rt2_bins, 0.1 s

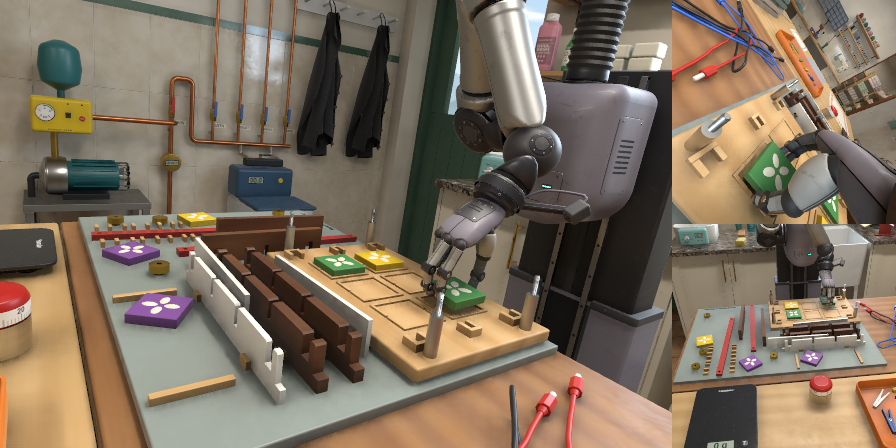R 345 65 55, -1 -9 -100, 100 2 -2, 52, tips 14 8 104, 18 73 106, 3 72 106, -9 34 55. Base. Camera 786 424 261, -55 -80 -25, -84 54 12

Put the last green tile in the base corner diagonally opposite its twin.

0 128 128 128 128 128 128 138 128 128 128 128 128 128 128 128 128 128 128 128 128 128 128
